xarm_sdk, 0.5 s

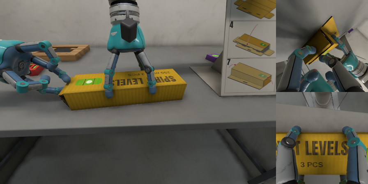R 382 -95 35, -24 6 -97, 82 54 -18, 121, tips 0 -66 125, 64 0 125, 0 69 124, -69 0 125. L 416 47 59, -20 -85 -49, 97 -23 -1, 6, tips 0 0 123, 27 0 125, 0 -20 91, -19 0 91. Base. Head -21 36. Camera 159 -31 179, 75 -29 -59, -36 -93 0
right.set_servo_cartesian([382.3, -94.6, 34.8, -169.7, -10.1, 121.4])
right.set_gripper_position(817)
right.move_thumb(0.0, -65.8, 125.0)
right.move_index(64.4, 0.0, 125.4)
right.move_middle(0.0, 68.8, 124.4)
right.move_ring(-68.5, 0.0, 124.6)
left.set_servo_cartesian([416.1, 46.6, 59.2, -178.9, 60.9, 77.7])
left.set_gripper_position(40)
left.move_thumb(0.0, -0.2, 122.8)
left.move_index(27.0, 0.0, 125.3)
left.move_middle(0.0, -19.5, 90.9)
left.move_ring(-19.4, 0.0, 91.0)
base.move(0.0, 0.0, 0.0)
head.move(-21.1, 36.4)

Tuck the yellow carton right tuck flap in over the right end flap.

right.set_servo_cartesian([381.6, -94.4, 32.5, -169.2, -10.4, 121.3])
right.set_gripper_position(716)
right.move_thumb(0.0, -38.0, 127.9)
right.move_index(21.6, 0.0, 125.5)
right.move_middle(0.0, 21.8, 125.4)
right.move_ring(-21.7, -1.0, 126.5)
left.set_servo_cartesian([415.3, 41.5, 62.6, -179.1, 61.2, 77.5])
left.set_gripper_position(42)
left.move_thumb(0.0, 0.1, 123.0)
left.move_index(19.8, 0.0, 123.4)
left.move_middle(0.0, -19.6, 91.4)
left.move_ring(-19.8, 0.0, 90.8)
